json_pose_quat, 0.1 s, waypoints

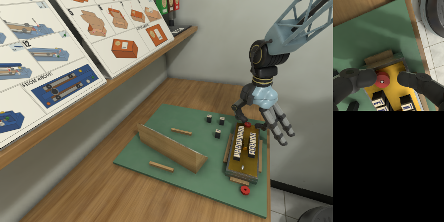R 642 -24 54, 0 0 -100, -90 43 0, 29, tips 0 -30 159, 30 124 157, 0 23 160, -30 123 158. Camera 695 590 511, 37 -74 -56, -91 -40 -8
{"arm": {"position": [0.642, -0.024, 0.054], "rotation": [0.000, -0.535, 0.845, -0.001], "gripper": 0.029, "thumb": [0.000, -0.030, 0.159], "index": [0.030, 0.124, 0.157], "middle": [0.000, 0.023, 0.160], "ring": [-0.030, 0.123, 0.158]}}

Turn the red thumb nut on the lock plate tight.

{"arm": {"position": [0.657, -0.034, 0.053], "rotation": [-0.001, -0.535, 0.845, -0.003], "gripper": 0.023, "thumb": [0.000, -0.023, 0.157], "index": [0.030, 0.123, 0.158], "ring": [-0.030, 0.125, 0.156]}}
